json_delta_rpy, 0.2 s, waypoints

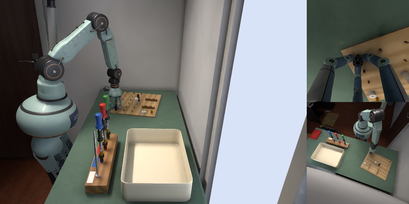R 309 256 38, 0 0 -100, 86 50 0, 20, tips 0 -17 146, 15 9 146, -17 10 146. Base. Camera 525 -1290 776, 3 91 -41, 100 -2 3

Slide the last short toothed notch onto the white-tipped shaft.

{"arm": {"position": {"x": 0.0, "y": 0.0, "z": 4.5}, "grip": 0.04, "thumb": {"thumb_x": 0.0, "thumb_y": 5.6, "thumb_z": -1.9}, "index": {"index_x": -6.8, "index_y": -3.7, "index_z": -3.5}, "middle": {"middle_x": 7.6, "middle_y": -4.0, "middle_z": -2.8}}}
